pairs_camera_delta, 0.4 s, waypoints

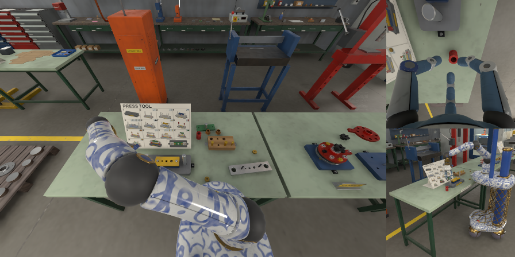R -338 156 657, 1 65 76, -51 66 -56, 35, tips 0 -29 145, 20 12 145, -21 12 145. Base. Head 0 50. Camera 1604, 0 -65 -76

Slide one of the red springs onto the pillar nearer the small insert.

position x=-36 y=+39 z=+45 rotation rx=+0.7 ry=+3.3 rz=+4.4 grip=+12 thumb thumb_x=+0 thumb_y=-3 thumb_z=+1 index index_x=+7 index_y=+4 index_z=+2 middle middle_x=-6 middle_y=+4 middle_z=+2 | base forward=+0 left=+0 turn_left=+0.0 | head pan=-0.1 tilt=+0.0
